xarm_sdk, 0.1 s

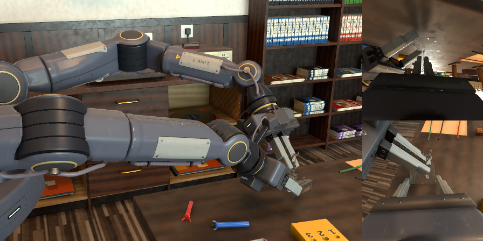R 671 306 22, 46 64 -62, 81 -58 0, 70. L 686 319 63, 50 -51 -70, 72 70 0, 7. Camera 681 -514 431, -26 91 -32, 96 27 -1
right.set_servo_cartesian([670.8, 305.5, 22.2, 180.0, -51.9, 54.3])
right.set_gripper_position(538)
left.set_servo_cartesian([686.4, 318.6, 62.7, -179.9, 45.3, 134.3])
left.set_gripper_position(53)

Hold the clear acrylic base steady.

right.set_servo_cartesian([671.2, 305.5, 22.1, 179.8, -51.9, 54.4])
right.set_gripper_position(462)
left.set_servo_cartesian([686.5, 319.2, 59.5, -179.9, 45.3, 134.3])
left.set_gripper_position(3)
